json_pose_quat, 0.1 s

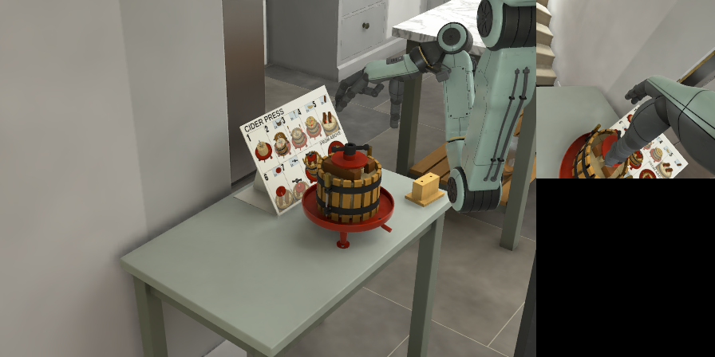R 433 -99 369, 26 15 -95, 83 48 30, 115, tips 19 -13 147, 30 125 149, 8 126 150, -13 48 80. Base. Camera -346 1256 1072, 54 -68 -49, -79 -62 -2
{"arm": {"position": [0.433, -0.099, 0.369], "rotation": [0.076, 0.494, 0.856, 0.133], "gripper": 0.115, "thumb": [0.019, -0.013, 0.147], "index": [0.030, 0.125, 0.149], "middle": [0.008, 0.126, 0.150], "ring": [-0.013, 0.048, 0.080]}, "base": [0.000, 0.000, 0.000]}

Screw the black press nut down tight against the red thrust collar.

{"done": true}
